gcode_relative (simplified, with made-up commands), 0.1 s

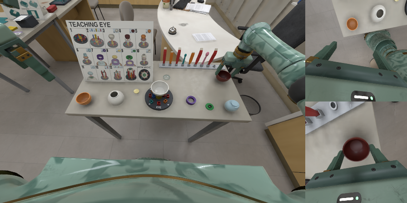R 622 -403 54, 0 0 -100, -17 -98 0, 77. L 383 361 269, 0 0 -100, -41 -91 0, 110. Base. Camera 159 3 479, 52 2 -86, 4 -100 0

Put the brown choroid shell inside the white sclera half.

T1 G91 G1 X-6.6 Y16.1 Z8.6 A0.0 B0.0 C0.0 S72.2
